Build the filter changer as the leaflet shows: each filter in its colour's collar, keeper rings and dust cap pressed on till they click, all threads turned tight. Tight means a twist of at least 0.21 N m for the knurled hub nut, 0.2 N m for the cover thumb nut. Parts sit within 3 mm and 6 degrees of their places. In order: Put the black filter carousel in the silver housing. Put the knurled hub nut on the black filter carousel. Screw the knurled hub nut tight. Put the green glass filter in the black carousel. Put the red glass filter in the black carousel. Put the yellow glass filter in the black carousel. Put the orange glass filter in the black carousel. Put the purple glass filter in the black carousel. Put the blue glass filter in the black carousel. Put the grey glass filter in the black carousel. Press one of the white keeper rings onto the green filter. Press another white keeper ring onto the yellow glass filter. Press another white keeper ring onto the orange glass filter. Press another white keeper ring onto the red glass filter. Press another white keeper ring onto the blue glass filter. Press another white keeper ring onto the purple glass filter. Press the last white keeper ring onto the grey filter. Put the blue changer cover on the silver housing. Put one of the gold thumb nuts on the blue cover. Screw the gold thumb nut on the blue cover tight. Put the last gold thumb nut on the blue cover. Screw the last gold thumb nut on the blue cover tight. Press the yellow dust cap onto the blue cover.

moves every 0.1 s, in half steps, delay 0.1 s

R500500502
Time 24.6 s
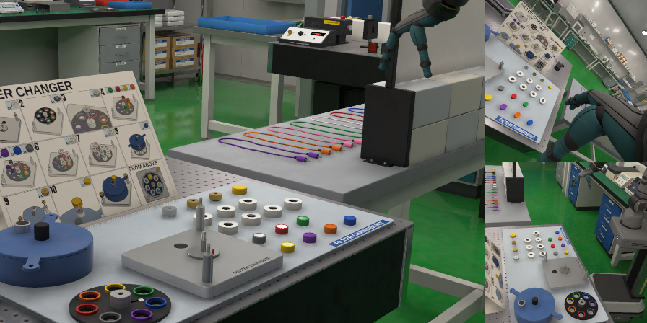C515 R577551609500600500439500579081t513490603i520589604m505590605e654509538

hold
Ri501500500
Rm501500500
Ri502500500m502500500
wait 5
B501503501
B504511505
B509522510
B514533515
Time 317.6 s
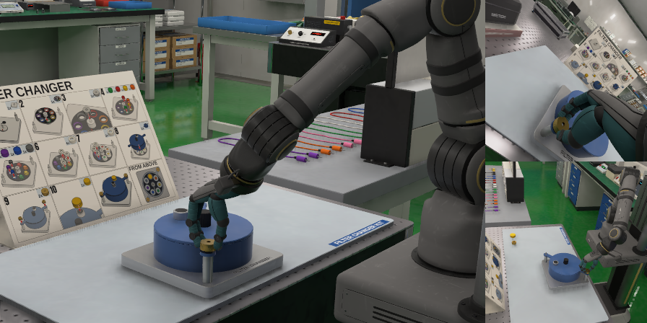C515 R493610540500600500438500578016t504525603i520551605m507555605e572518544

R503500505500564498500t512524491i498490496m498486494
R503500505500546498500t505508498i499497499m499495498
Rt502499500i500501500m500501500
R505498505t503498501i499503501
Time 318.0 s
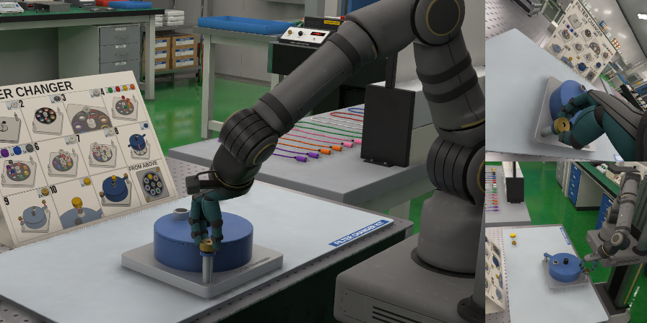C515 R493610540500600501462500593017t502525603i521552605m506556606e567521541

Rt503498501i499502500m500502500
Rt502498500i500502500m500503500
Rt503494500i500506499m500506500
Rt506492501i500509500
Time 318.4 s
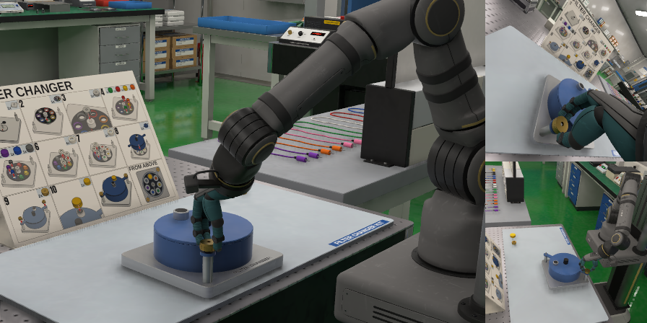C515 R493610541500600500463500593024t504521603i521556605m506559606e567521541

Rt507494501i499508500m499503500
Rt505497501i499504500
Rt503500501
Rt502501500i500499500
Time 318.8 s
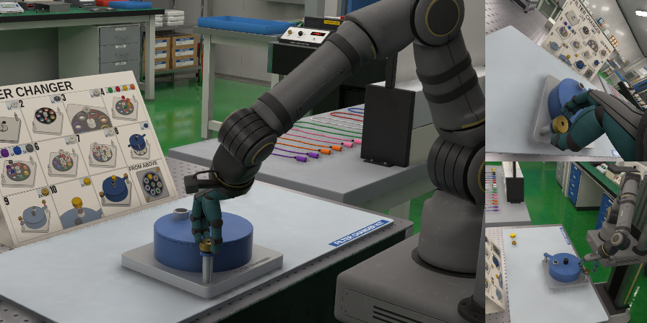C515 R493610541501600500463500593033t512517604i520562605m505562606e567521541

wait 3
R500500502498500502500t500502500i500497500m500496500
Rt500504500i500495500m500494500
Ri500495500
Rt500504500i500495500m500494499
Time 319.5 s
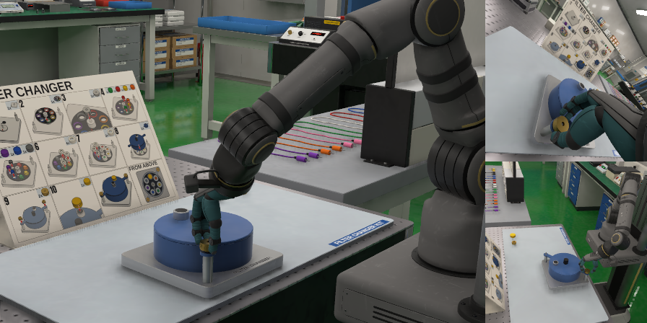C515 R493610540500600500463500593026t512519604i520558605m505557606e568521541

Rt500504500i500495500m500494500
Rt500504500i500495500m500499500
Rt500499500i500495500
Rt501506499i499497499m500495498
Rt502518495i499492497m499489496
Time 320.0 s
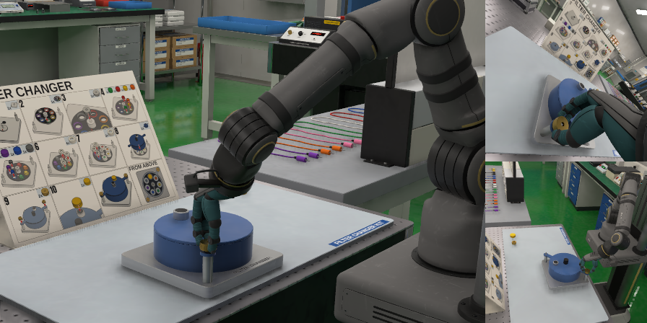C515 R493610541500600500463500593020t512521604i520554606m506555606e568521541

Rt503524492i498489496m499486495
R502500500500504500500
R502498502500522500500t503523491i498489496m500487494
R500498502500542500500t503524491i498488496m500486494
R500498502500558500500t503527489i498486495m499484493
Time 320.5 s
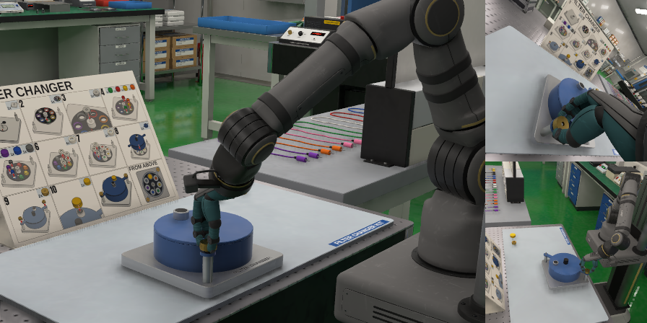C515 R493610540500600500469500595018t512523604i520553605m505554606e566522540

R500500502500564500500t505530487i497485494m499483492
R502500502498566500500t508532486m499482491
R504498503498566500500m499481491
R504498503498566498500
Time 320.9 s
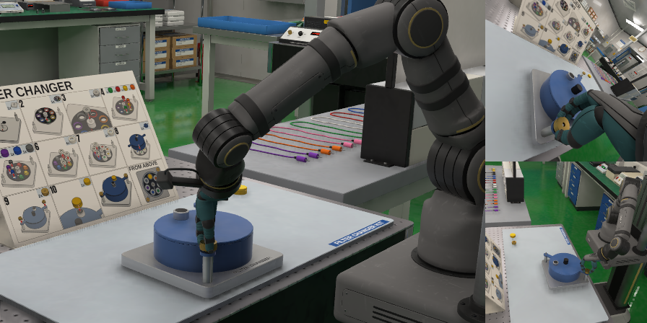C515 R493611541499600500505500600016t509524604i520551605m508555606e559526537

R506498503500566498500
R506498501500566498500t512531486i497488495m497479490
R506498501500562500500t511524491i498491497m498484493
R504498501498546500500t504508498i499497499m502495498
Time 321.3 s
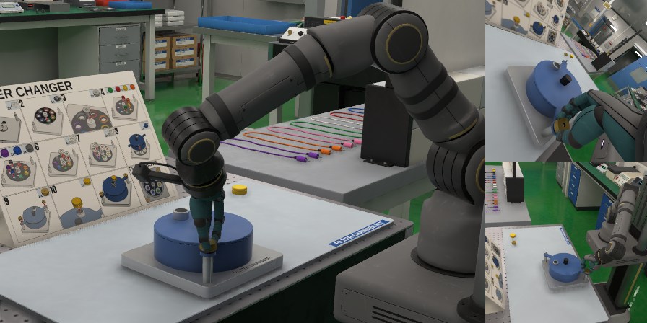C515 R493610541500600500542500591015t505525603i520551604m501554606e553532536

Rt501499501i500499500m506503501
Rt502498500i499500499m503503500
Rt502498500i499500499m501504500
Rt502497500i499500499m501503500
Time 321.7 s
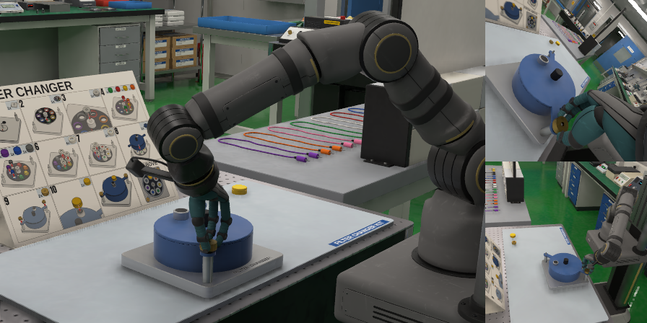C515 R493610541500600499555501583020t505523604i521553605m506557606e551533536

Rt502494500i499504500m501506500
Rt505493500i500508500m500505499
Rt505495500i499510500
Rt505498501i500506501
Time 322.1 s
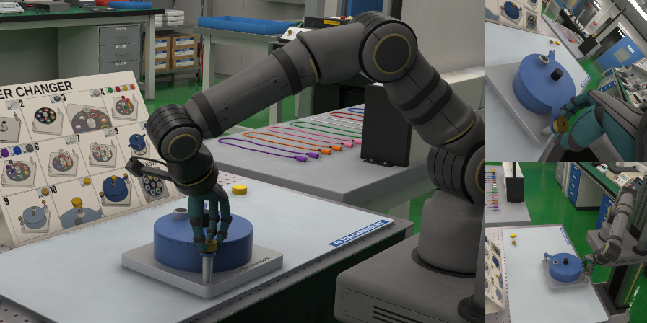C515 R493610541500600499555501583031t508517604i520559605m506562605e551533536

Rt503500501i500502501m499500500
hold
Ri500499500
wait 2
R500500502500476500500
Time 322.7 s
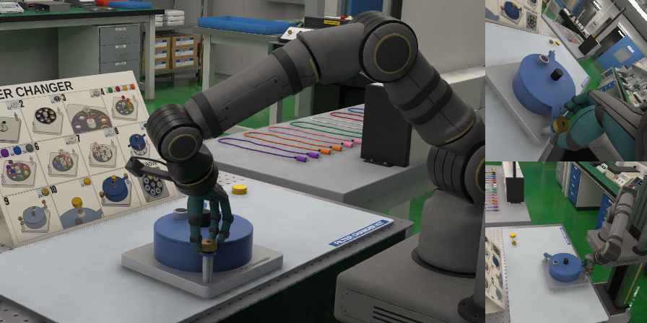C515 R493610541500600499555501583034t512516605i520563606m505563605e551533536

R500500502500452500500
R502498500500426500500
R502496500500412500500
R502496502500404500500
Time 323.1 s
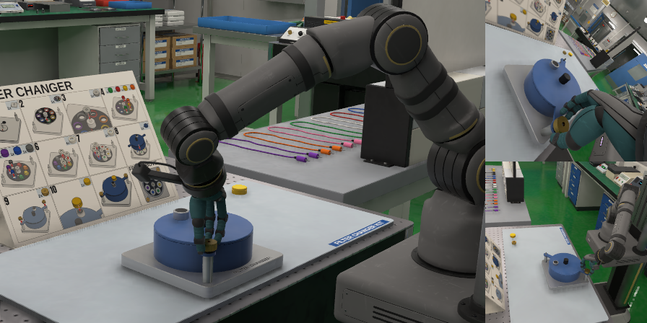C515 R493610541501600499523501597034t512516605i520563606m505563605e557528536

R500496500500402500500
R500496502500404500500
R502494500500408502500
R502482502500436502500
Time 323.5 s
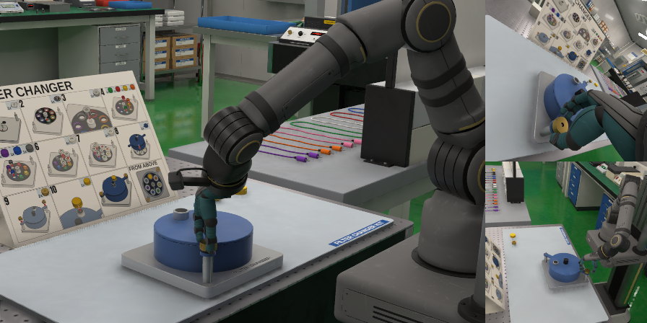C515 R493610541501600500466501594034t512516605i520563606m505563605e567521541

R502468509500464502500t500499500i500501500m500501500
R499458526500482500500
R500456553500480500500
R500462587500476500500
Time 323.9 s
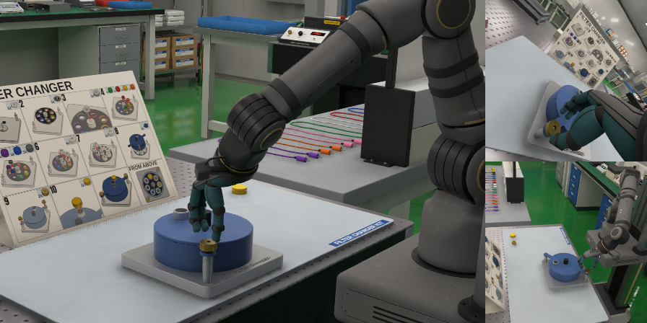C515 R493604544501600500448501586036t512515605i520563606m505564605e574518545

R500472618500474500500
R501486636500474500500
R502496643500472500500
R502502643500472500500
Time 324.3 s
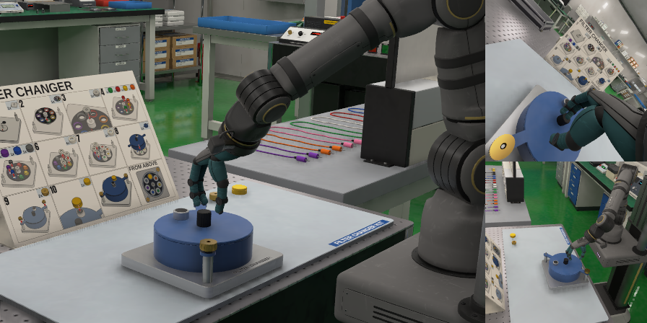C515 R493601565501600500435501576036t512515605i520563606m505564605e581515552

R502506643502472500500
R502510643502474500500
R502512643500472500500
R500514642500472500500
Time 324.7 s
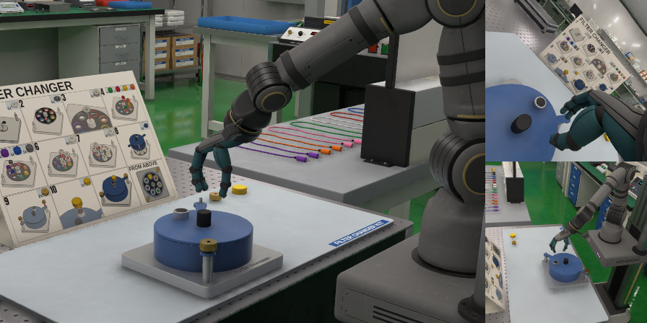C515 R493602588501600500424501565036t512515605i520563606m505564605e580515556

R499514644502472502500
R501516647504472503500
R501518645502472502500
R501520645502472500500
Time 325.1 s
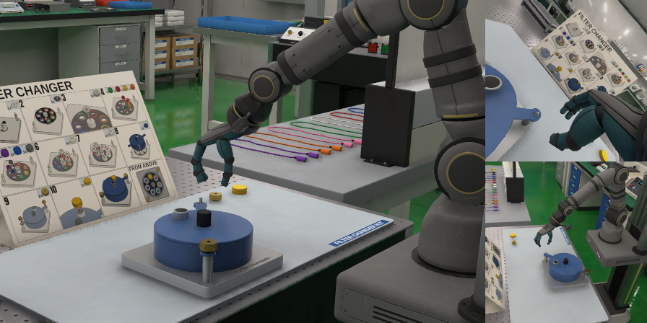C515 R493605613501600500414501552036t512515605i520563606m505564605e574518565

R502522643500472500500
R502524641500472500500
R502526641500472502500
R501530638500470502500
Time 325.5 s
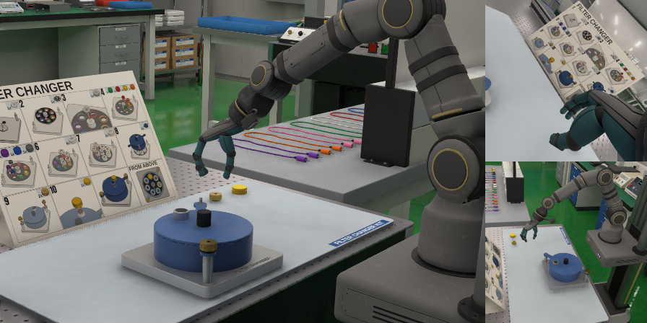C515 R493609637501600500407501537036t512515605i520563606m505564605e570526583

R501534635502470502500
R501538612502472502500
R502538588502474500500
R501536557500476500500
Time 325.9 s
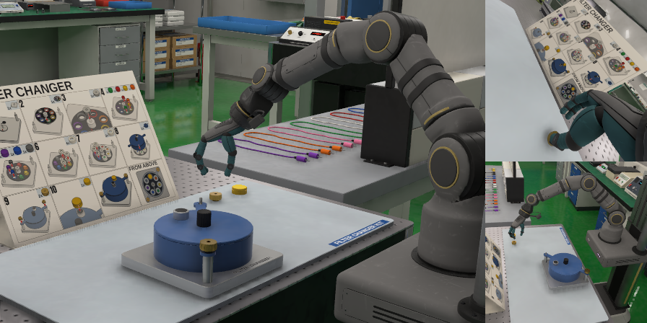C515 R494615657500600500402500521036t512515605i520563606m505564605e568540600

R500532535500480500500
R501522516
hold
hold
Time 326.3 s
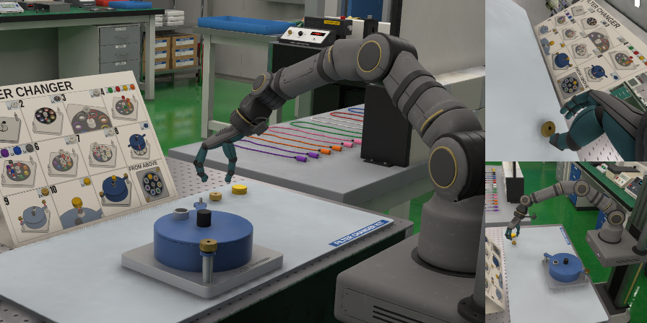C515 R494620661500600500401500512036t512515605i520563606m505564605e568547605

hold
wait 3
R498500498
hold
hold
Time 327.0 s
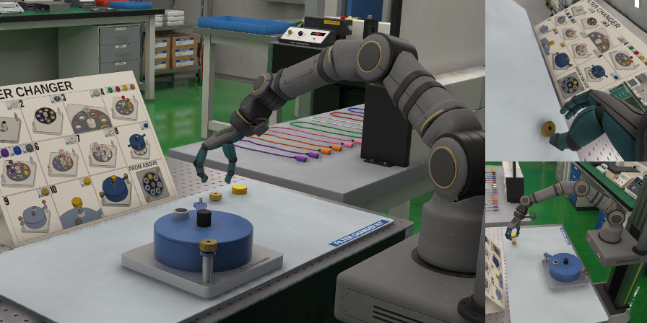C515 R494620661500600500401500512036t512515605i520563606m505564605e567547604

hold
hold
R502516500500498500500
R502534500
R502544500
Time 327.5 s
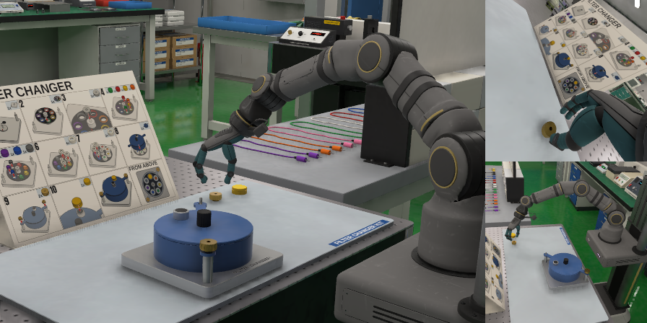C515 R494622661500600500401500511036t512515605i520563606m505564605e567548605

R502540500t501503500i500496500m500497500
R502530500502500500500t501505500i500494500m500495500
R502522500t500505500m500495500
R500512500t500505500i500494500m500495500
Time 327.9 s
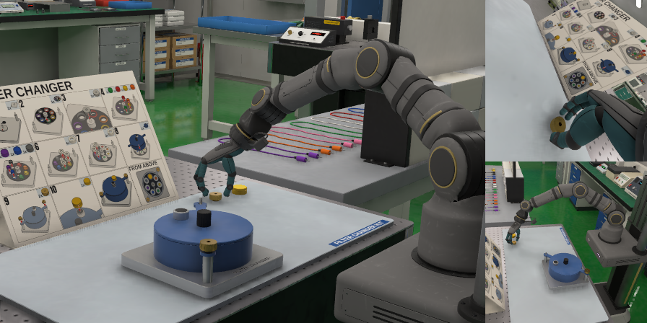C515 R494628661500600500401500511028t513519605i520559606m505560605e567550606

Rt500504500i500494500m500495500
Rt500504500i500494500m500495500
Rt500499500i500499500m500495500
Rt500501500i499497499m500499500
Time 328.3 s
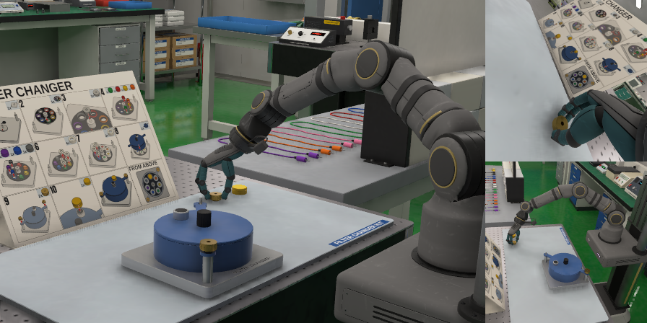C515 R494629661500600501401500511021t512521605i521555606m505555606e567551606

Rt501506499i499496499m500499499
Rt501511497i499494498m500498498
R502496500t501510498
R500488500m500497499
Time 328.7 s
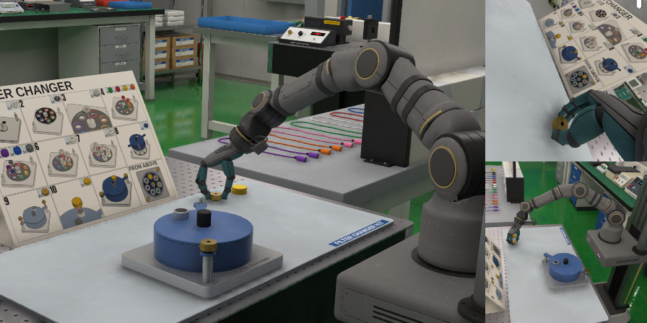C515 R494629661500600501401500511020t513522604i520554606m505555605e567551606

R500478498500498500500
R500468490500484500500i499494499
R498462477500470500500t501509498
R496458458500458500500
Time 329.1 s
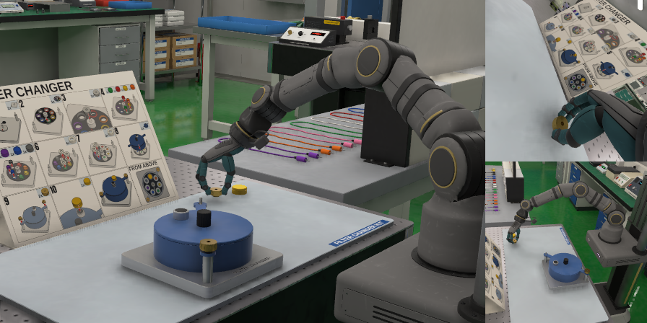C515 R494625660500600501400500504020t513522605i520554606m505554605e568549606

R495456440498454500500m500496499
R494460426498452500500t501510498i499493498
R493462419498452500500t501511497
R493468417498452500500t501512497
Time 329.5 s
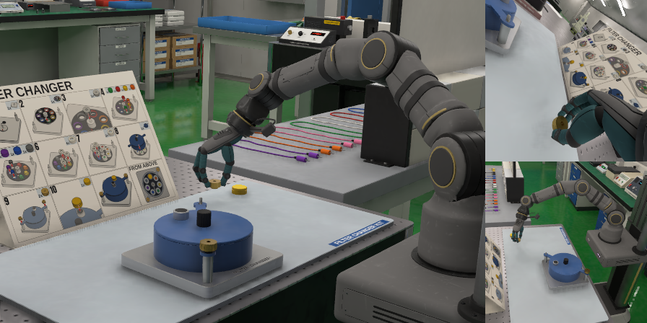C515 R493618648500600500403500476019t513522605i521554606m505554605e569545604

R493470417500454500500m500496498
R493472415498454500500
R493472415498454500500
R493474415498452500500
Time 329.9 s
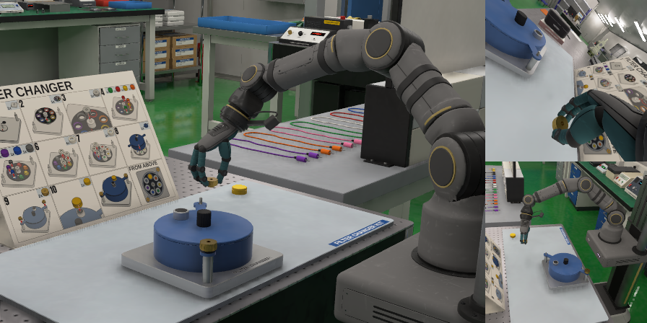C515 R491613634500600500413500451019t513522604i521554606m505554605e569541601

R493476415500452500500
R492476415500454500500
R493476415500454500500
R493478415498454498500
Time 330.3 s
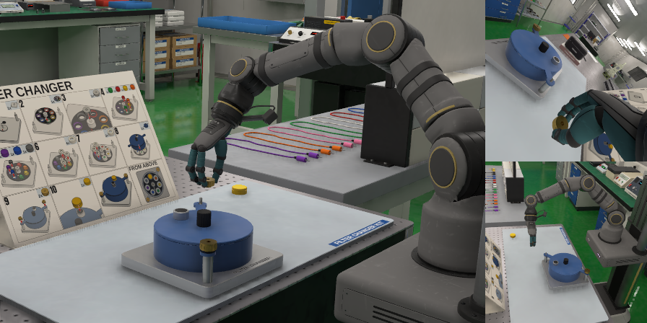C515 R490609619499600501430500429019t513522604i521554606m505554605e568538598

R493480415498452498500
R493484419498452500500
R493488428500454500500
R495492440500456500500
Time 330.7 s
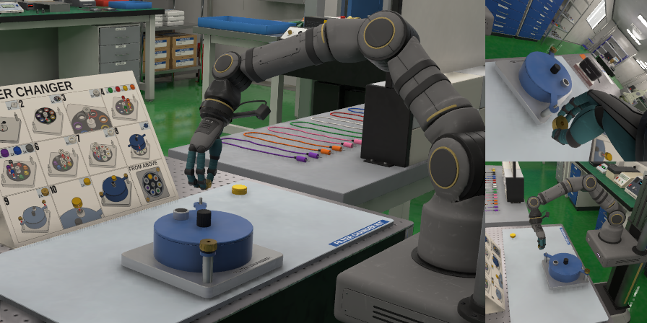C515 R489606605500600500452500412019t513522604i521554606m505554605e566538596

R496496455500458498500
R498502469498464500500
R498506479498472500500
R500506490498484500500
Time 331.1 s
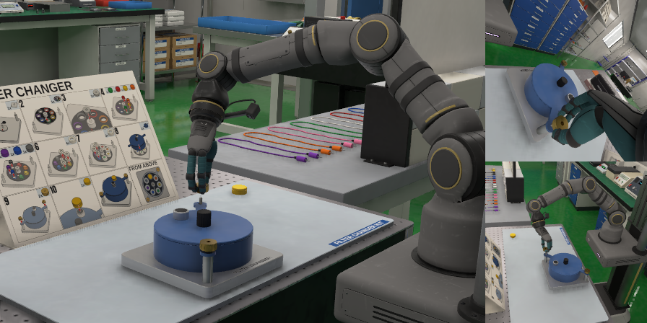C515 R488606599500600500473500404019t513522604i521554606m505554605e562540595

hold
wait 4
R502498502
hold
hold
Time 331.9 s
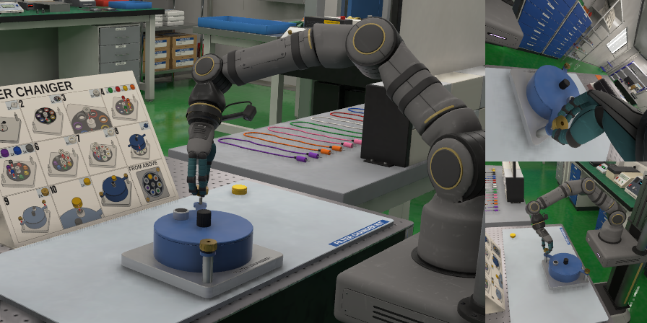C515 R488606598500600500476500403019t513522604i521554606m505554605e561541595

R500500500
R500502500
R500508500
R500510500
R500512500
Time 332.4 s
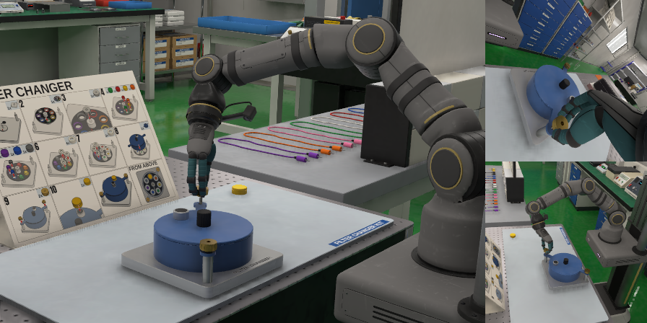C515 R488607598500600500476500403019t513522604i521554606m505554605e561541595

R500512500
R502510502
R502508502
hold
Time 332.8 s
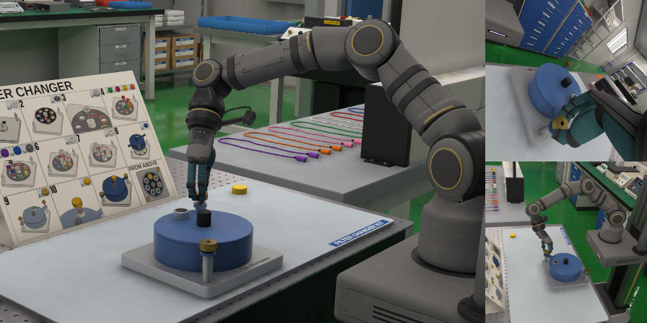C515 R488609598501600499476500403019t513522604i521554606m505554605e561542596

hold
hold
R500500502502544500500t502515496i498490497m500494499e525464484
R500500502502588500500t502516495m500494498
R500500502502626500500t502517495i498489497
